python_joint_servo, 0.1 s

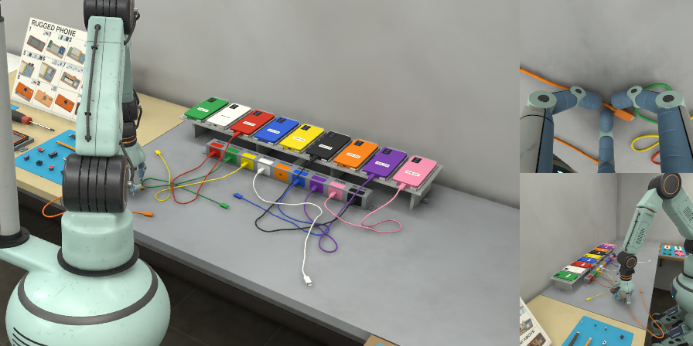R joints -33 30 121 -12 22 104, 319 227 0, -1 0 -100, 49 -87 -1, 15, tips 0 -15 131, 14 8 133, -13 8 133. Torso joints 246. Base. Camera -874 -842 1019, 74 41 -53, 48 -87 0
arm.servo_j([-0.567, 0.528, 2.113, -0.216, 0.377, 1.817])
arm.gripper.move(0.015)
arm.move_thumb(0.000, -0.015, 0.131)
arm.move_index(0.014, 0.008, 0.133)
arm.move_middle(-0.013, 0.008, 0.133)
torso.move(0.246)
base.move(0.000, 0.000, 0.000)

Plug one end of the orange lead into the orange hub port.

arm.servo_j([-0.566, 0.533, 2.114, -0.223, 0.373, 1.824])
arm.gripper.move(0.009)
arm.move_thumb(0.000, -0.017, 0.133)
arm.move_index(0.010, 0.006, 0.133)
arm.move_middle(-0.008, 0.005, 0.133)
